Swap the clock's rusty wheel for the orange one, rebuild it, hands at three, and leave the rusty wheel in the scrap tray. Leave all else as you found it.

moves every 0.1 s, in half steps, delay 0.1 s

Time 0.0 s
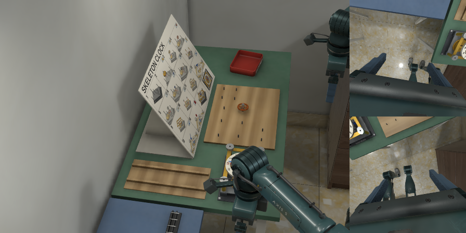C542 R599726523499600500530500595110e650683578 L528742419501600500531499595110e577697363

hold
B504501501
B515502505
B531504510
B545505515
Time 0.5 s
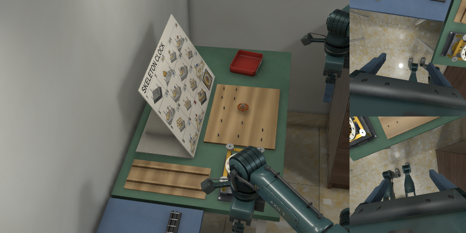C542 R592726523499600500529500596110e642683579 L523742417500600501529499596110e572697363

B553507517
B558508519
B557508519
B552507517
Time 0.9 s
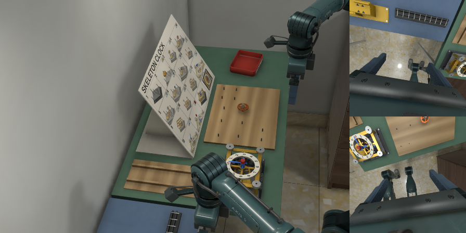C542 R564726523500600500524500597110e611683581 L501742414501600501524499597110e553697361

B543506514
B530504510
B514502505
hold
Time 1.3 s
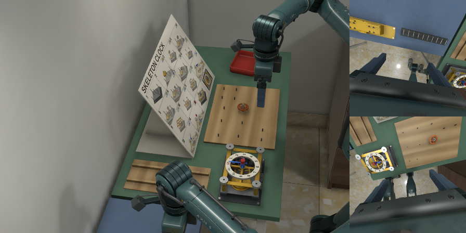C542 R548727522500600500521500598110e593683582 L488743411501600501521499598110e542697360

hold
hold
hold
hold
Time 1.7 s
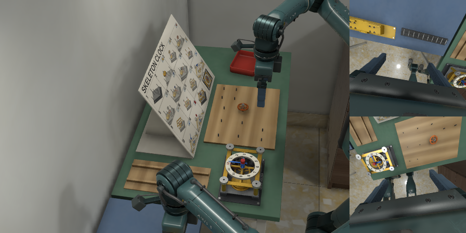C542 R549726522500600500521500598110e594683582 L489742411501600501521499598110e543697360

hold
R492512483500500500460
R483524463500500500460
R472536443500500500460
R466544429500500500460
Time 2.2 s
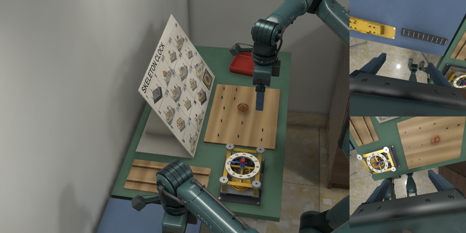C542 R547729518500600500521500598099e591683580 L489742411501600501521499598110e543697360

R462550422500500500460
R462552422500498500460e433506442
R462552422500498500460
R463550423500500500461
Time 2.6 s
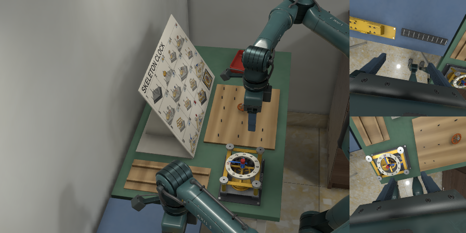C542 R539741500500600500520500598059e573685565 L489742411501600501521499598110e543697360

R470556432
R475560446499500502500
R484552469
R493538489
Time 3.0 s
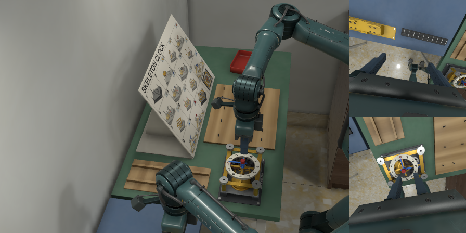C542 R533753487501600500520500598024e564691554 L489742411501600501521499598110e543697360

R498520499
hold
hold
hold
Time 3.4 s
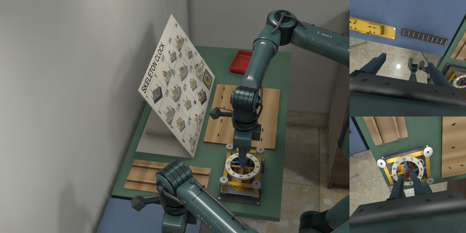C542 R532756486500600500520500598024e564692554 L489742411501600501521499598110e543697360

hold
R500514500
R500526500
R501526498
R501516498
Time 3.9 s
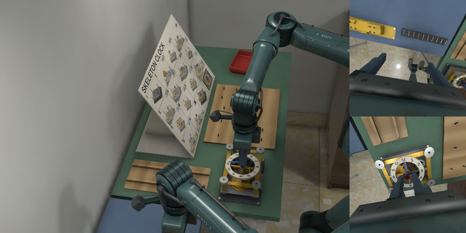C542 R532760486500600500520500598024e563694554 L489742411501600501521499598110e543697360

R500508500
hold
hold
R500500500500500500476
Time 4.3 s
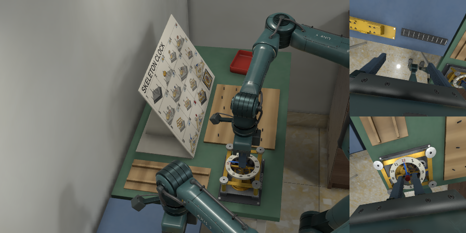C542 R532761486500600500520500598024e563695554 L489742411501600501521499598110e543697360

hold
hold
hold
hold
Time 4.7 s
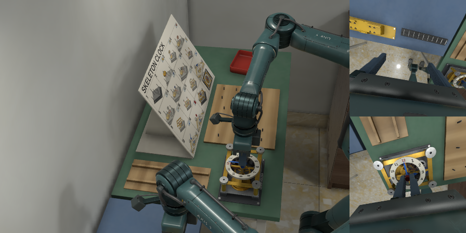C542 R532761486500600500520500598012e563695554 L489742411501600501521499598110e543697360

hold
R500478500
R500458504
R498446522
R496464545
R490492565e530492542
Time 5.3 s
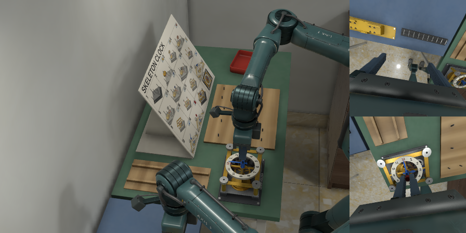C542 R532754489500600500520500598012e566691558 L489742411501600501521499598110e543697360

R489516578
R489530590
R488536599
R486538602
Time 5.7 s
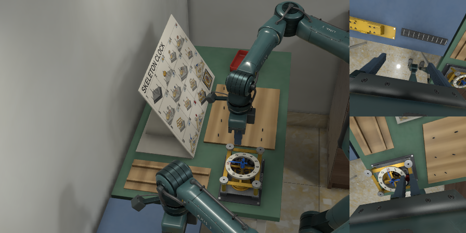C542 R529757507500600500520500598012e574694569 L489742411501600501521499598110e543697360

R486538602
R488538599
R488542591
R490554572
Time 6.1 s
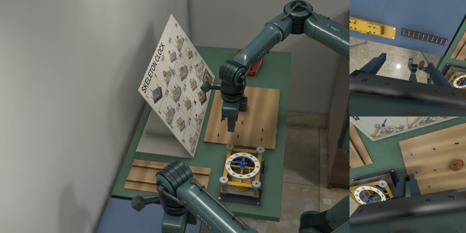C542 R526764526500600500520500598012e581698576 L489742411501600501521499598110e543697360

R494564551e511524509
R497556524e500514500
R497540508e497512498 Le500506500
R498518499
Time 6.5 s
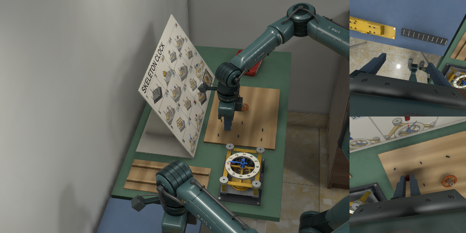C542 R525777537500600500520500598012e584703579 L489742411501600501521499598110e543698360

R501506498
hold
hold
R500502500500500500512
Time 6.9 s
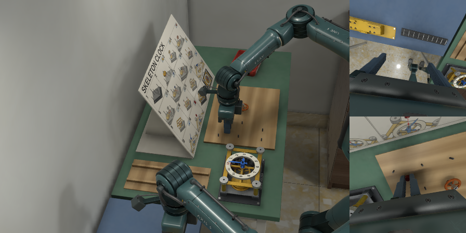C542 R525779537500600500520500598012e584703579 L489742411501600501521499598110e543698360

hold
hold
hold
R500494500
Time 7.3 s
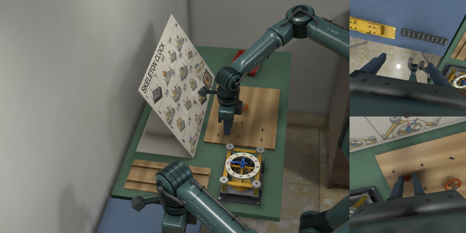C542 R525779537500600500520500598024e584704579 L489742411501600501521499598110e543698360

R499474497
R501450491
R505440465
R508442434
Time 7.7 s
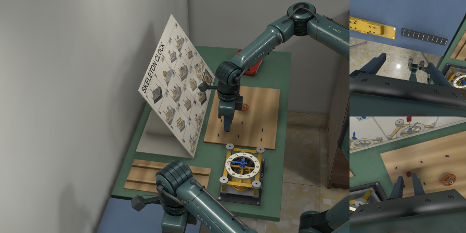C542 R525770534499600500520500598024e584700579 L489742411501600501521499598110e543698360

R511452410
R512462401
R512468397
R514470395e452476449
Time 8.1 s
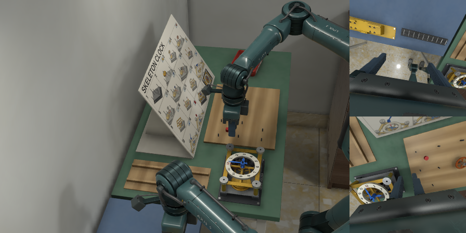C542 R528762517500600500520500598024e578697574 L489742411501600501521499598110e543698360

R514470398
R513472404
R511484410
R510498424
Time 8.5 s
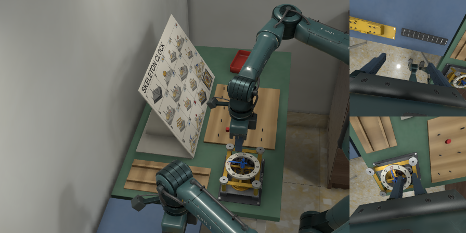C542 R531756495500600500520500598024e569692562 L489742411501600501521499598110e543698360

R507518450
R502530478
R500524496
R500508500
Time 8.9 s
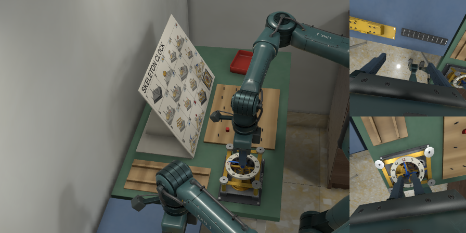C542 R532760486500600500520500598024e563694554 L489742411501600501521499598110e543698360

hold
hold
R500508500
R500516500
R500518500
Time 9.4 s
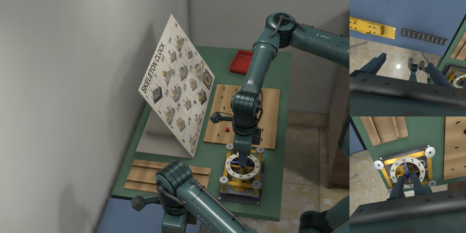C542 R532761486500600500520500598024e563695554 L489742411501600501521499598110e543698360

R500512500500498500500
R500506500
hold
hold
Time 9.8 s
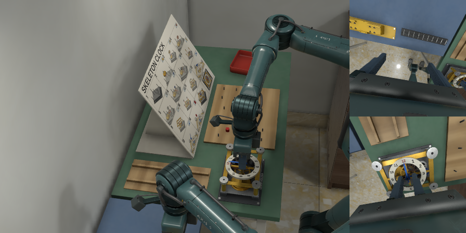C542 R532763486500600500519500598024e563696554 L489742411501600501521499598110e543698360

R500500500500500500476
hold
hold
hold
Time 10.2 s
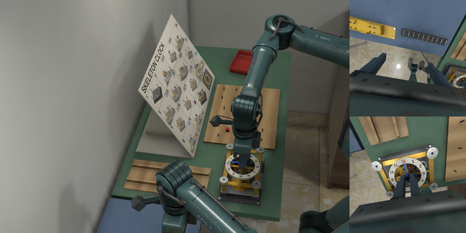C542 R532763486500600500519500598012e563696554 L489742411501600501521499598110e543698360

hold
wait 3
R500478500
R500456504
R495450523
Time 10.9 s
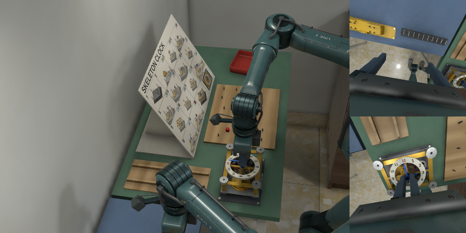C542 R532759487500600500519500598011e564694555 L489742411501600501521499598110e543698360

R489460547
R486486571e532488543
R483510584
R481524594
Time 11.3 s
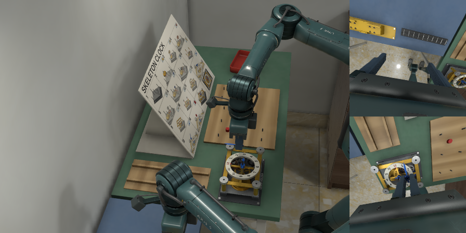C542 R529755500500600500519500598011e570692563 L489742411501600501521499598110e543698360

R479532602
R479542602
R481554594
R487570570
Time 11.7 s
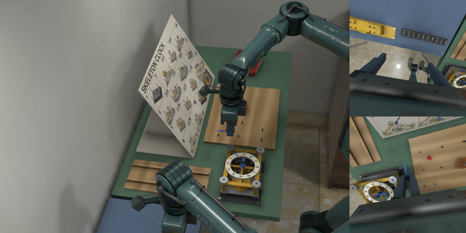C542 R524764521500600500519500598011e578698573 L489742411501600501521499598110e543698360

R491580544
R496568521
R499546506500500500500
R500522500
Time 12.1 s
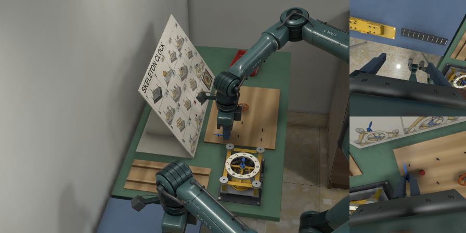C542 R523777527500600500519500598011e579703575 L489742411501600501521499598110e543698360

hold
hold
R500500500500500500511
hold
hold
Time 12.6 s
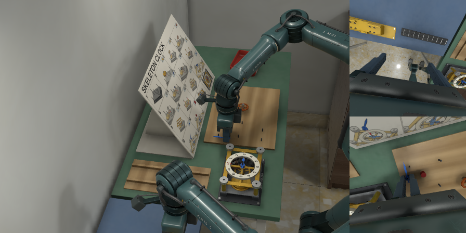C542 R523779527500600500519500598016e579705575 L489742411501600501521499598110e543698360

hold
R501488498
R501468498
R501446487500512500500e498466496
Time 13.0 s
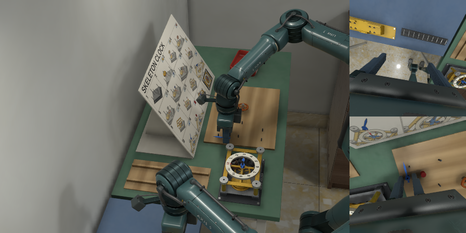C542 R523778527500600500519500598022e579704575 L489742411501600501521499598110e543698360

R506432464500536500500e492462490 Le500496500
R512432439500556500500e483468482
R515444422500570500500e473470471
R517460412500578500500
